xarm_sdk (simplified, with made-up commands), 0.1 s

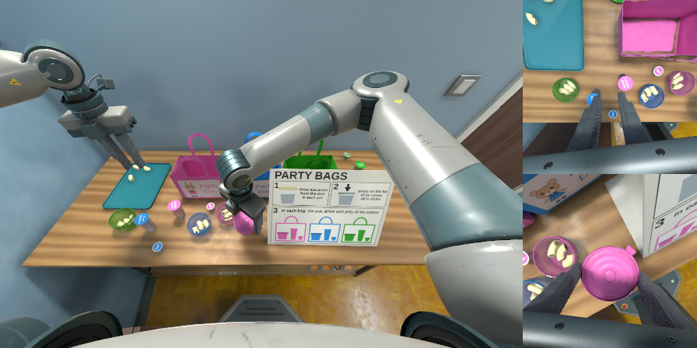R 399 52 122, 4 -3 -100, -63 -78 0, 91. L 498 382 288, 0 -1 -100, 15 -99 1, 26. Base. Head 0 49. Camera 134 3 659, 66 0 -75, 0 -100 0
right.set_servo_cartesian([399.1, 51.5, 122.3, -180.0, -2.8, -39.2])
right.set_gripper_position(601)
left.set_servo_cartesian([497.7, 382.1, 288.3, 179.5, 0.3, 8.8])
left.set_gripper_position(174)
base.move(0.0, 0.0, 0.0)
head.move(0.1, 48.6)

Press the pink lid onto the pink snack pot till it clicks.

right.set_servo_cartesian([399.3, 51.6, 115.0, -179.8, -2.8, -39.2])
right.set_gripper_position(536)
left.set_servo_cartesian([497.6, 382.0, 288.3, 179.5, 0.3, 8.8])
base.move(0.0, -0.1, 0.0)
